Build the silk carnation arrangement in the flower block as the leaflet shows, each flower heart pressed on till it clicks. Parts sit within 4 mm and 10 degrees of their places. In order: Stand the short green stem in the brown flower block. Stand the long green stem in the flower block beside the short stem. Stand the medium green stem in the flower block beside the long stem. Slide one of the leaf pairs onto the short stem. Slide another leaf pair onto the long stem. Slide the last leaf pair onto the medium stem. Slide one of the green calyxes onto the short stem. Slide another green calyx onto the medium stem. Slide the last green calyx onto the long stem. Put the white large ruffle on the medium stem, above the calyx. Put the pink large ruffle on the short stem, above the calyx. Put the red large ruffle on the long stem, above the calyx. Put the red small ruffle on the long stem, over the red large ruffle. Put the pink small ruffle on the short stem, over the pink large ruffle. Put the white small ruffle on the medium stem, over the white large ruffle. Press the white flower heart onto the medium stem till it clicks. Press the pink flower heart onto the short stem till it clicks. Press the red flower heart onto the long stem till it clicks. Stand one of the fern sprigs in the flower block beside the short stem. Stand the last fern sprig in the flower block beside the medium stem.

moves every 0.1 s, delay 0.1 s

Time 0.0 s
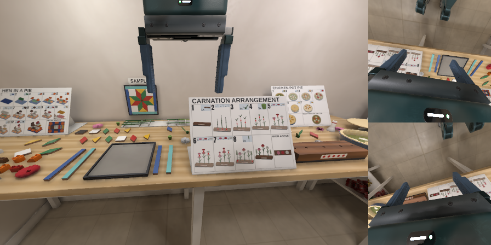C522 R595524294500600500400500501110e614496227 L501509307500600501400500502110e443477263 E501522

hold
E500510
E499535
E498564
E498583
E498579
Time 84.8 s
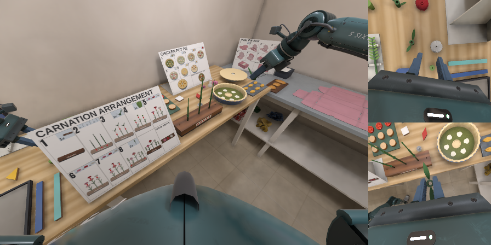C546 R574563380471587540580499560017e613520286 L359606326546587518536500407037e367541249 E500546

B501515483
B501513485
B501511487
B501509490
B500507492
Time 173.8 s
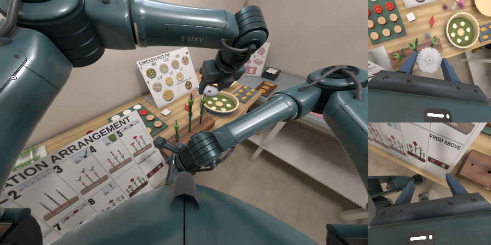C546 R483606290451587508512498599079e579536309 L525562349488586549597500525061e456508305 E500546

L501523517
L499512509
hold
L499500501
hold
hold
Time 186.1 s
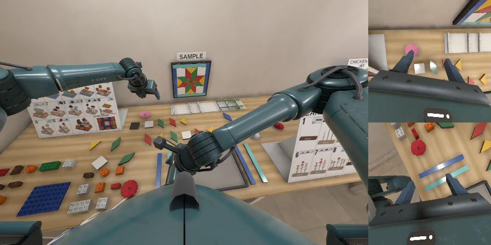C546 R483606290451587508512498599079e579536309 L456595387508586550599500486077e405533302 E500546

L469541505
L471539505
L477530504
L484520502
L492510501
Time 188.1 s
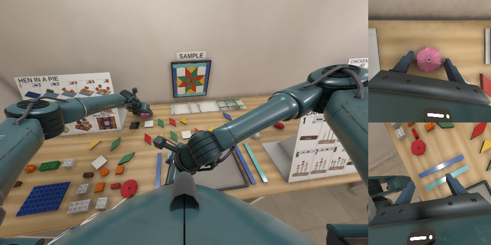C546 R483606290451587508512498599079e579536309 L441630396508586550599499486077e411554304 E500546

hold
L499500500500500500473
hold
L500500500
hold
hold
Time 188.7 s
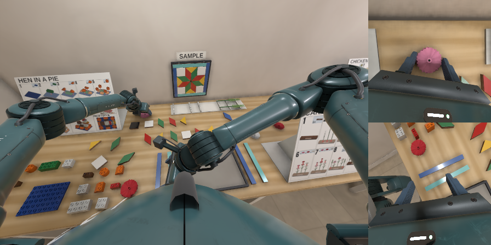C546 R483606290451587508512498599079e579536309 L440630397508586550599499486061e411554304 E500546

hold
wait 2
R489504499 L501489500
R477510497 L503476498
R465515496 L510465493
R457518496e454518506 L519460488
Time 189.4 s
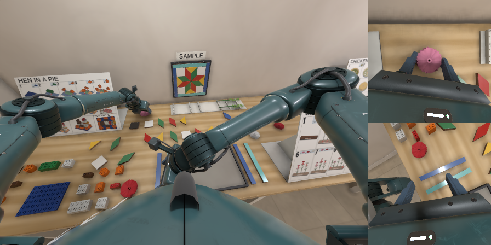C546 R478608289451587508512498599079e574539310 L441625396508586551599500486060e409551303 E500546

R453520495e448518502 L525458485
R454520494e453518499 L528458483500501500500
R463516495 L528459482
R474510497 L529458482499502500500
R487505499 L530457482499504500500e501475499
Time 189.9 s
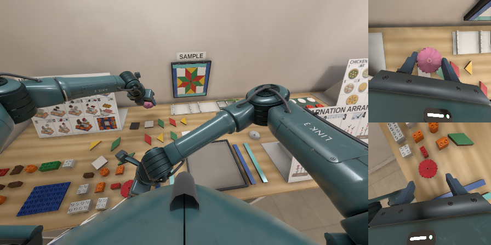C546 R454618286451587508512498599079e549549311 L454603388508586551599500485060e404537302 E500546

L530458482499506500500e503474499
L530459482500507500500
L530459482500509500500
L530458482500511500500
L530458482499512500500
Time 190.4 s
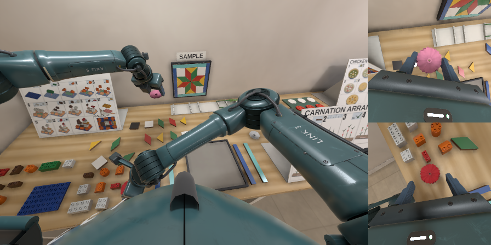C546 R451619286450586508512498599079e546550310 L470579377513586549596500474060e405525301 E500546

L530458482499514500500
L530459482500515500500
L530460482500515500500
L528461482500515499500
L523469486500512499500
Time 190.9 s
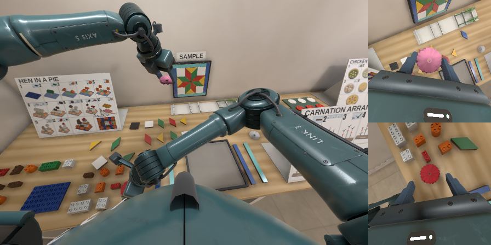C546 R451619286450586508512498599079e546550310 L486557367525586544586501449060e410516301 E500546

L515478491500508500500
L508489496
L503497498500501500500
hold
hold
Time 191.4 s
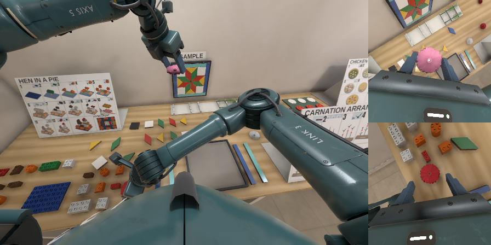C546 R451619286450586508512498599079e546550310 L494546362531586540579500438060e413512301 E500546

hold
hold
R496507501
R492513502
R490516502
R490516501
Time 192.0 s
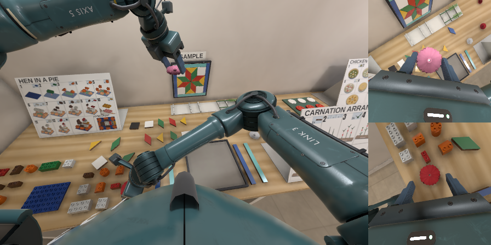C546 R449622287450586508512498599079e544552310 L494547362531586540579500438060e413512301 E500546

R492515501
R493512501
R494510501
R495509500
R497506500
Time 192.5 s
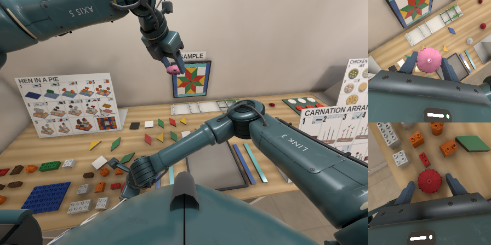C546 R445630287450586508512498599079e540558308 L494547362531586540579500438060e413512301 E500546

hold
R500500500
R500500500500500500472
hold
hold
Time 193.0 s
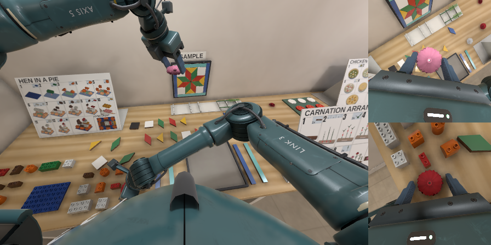C546 R444631287450586508512498599073e539559307 L494547362531586540579500438060e413512301 E500546

hold
hold
hold
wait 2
R501489501e502490503 L500500509
R504478503500501500500e505483505 L500500520
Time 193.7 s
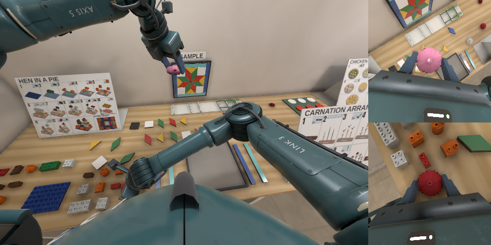C546 R444631287450586508512498599060e539559307 L494547363531586540579501438060e413512301 E500546

R514472510500504500500e517480508 L500500530
R524470517499506500500e527478509 L500500535
R531471523499508500500 L500500530
R535473525500509500500 L500500521
R536474525500510500500 L500500511
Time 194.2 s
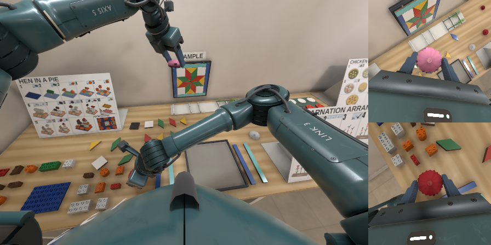C546 R456616296451586512522498598060e550548311 L494547378531586540579500438060e422515305 E500546

R536474526500510500500 L500500503500500500500
R536474526500510499500e539478498 L500500500
R537474526500510499500e538477495 Le500500500
R536474526500509500500e538478492
R536475526500509500500
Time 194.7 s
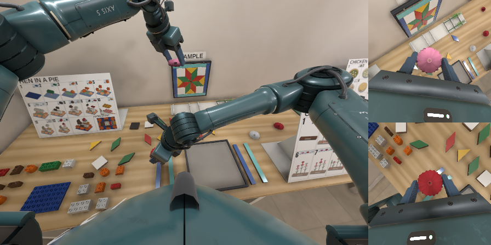C546 R476601310454586522540498592060e572537310 L494547380531586540579500438060e424515306 E500546

R536475526500508500500
R537475526500508500500
R537474526500507499500
R536474525500506499500
R536474526500505500500
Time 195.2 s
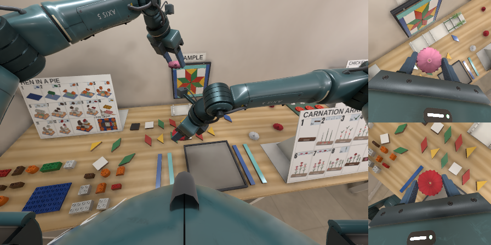C546 R496589325458587528553498585060e593530303 L494549380531586540579500438060e423516306 E500546

R536474526500504500500
R536474525500503500500
R536474525500502500500
R536474526
R537474525500501499500
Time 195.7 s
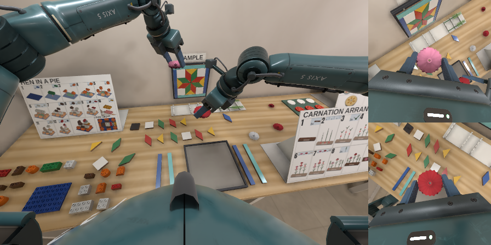C546 R517574339460587530558499582060e607526292 L494548380531586540579500438060e423516306 E500546

R537474525
R536474525500501500500
R535474525500501500500
R536474525
R535475524e501494495
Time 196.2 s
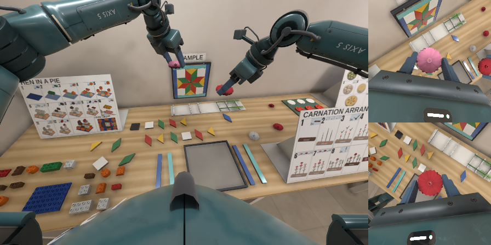C546 R537560352461587530559499581060e614525286 L494548380531586540579500438060e423516306 E500546

R533476523e499492496
R526481518500501500500
R518487513
R509494506
R503498502
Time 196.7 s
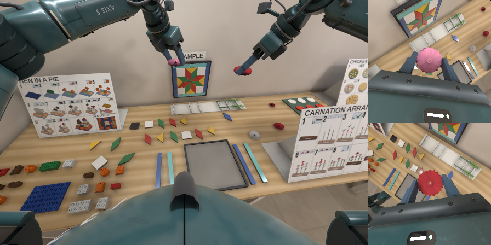C546 R551548362461587530560499580060e613520284 L494546380531586540579500438060e424515306 E500546

hold
L500500500
hold
B500499500
B500497499
B500495499
B500493499
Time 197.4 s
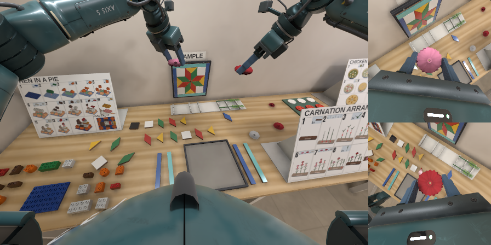C546 R551547362461587530560499580060e613520284 L494547380531586540579500438060e424515306 E500546

R500500500 B500492498
B500490498
B499487498
B499485497
B500484496
